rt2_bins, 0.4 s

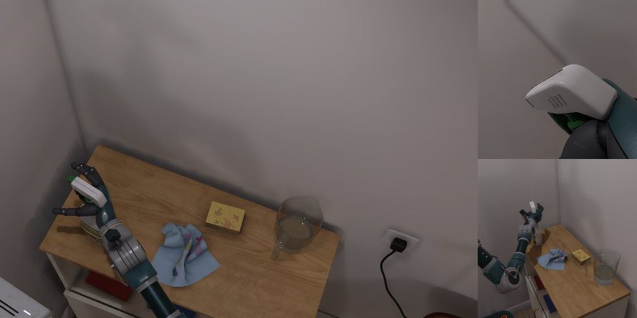R 487 170 209, -5 100 -3, 98 6 17, 96, tips 15 -11 123, 23 106 124, 6 107 125, -10 39 71, -20 38 72. Camera -19 -341 1598, 47 10 -88, 35 -93 8

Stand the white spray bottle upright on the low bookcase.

0 128 128 128 128 128 128 2 128 128 128 127 128 128 127 128 128 125 171 172 123 161 165
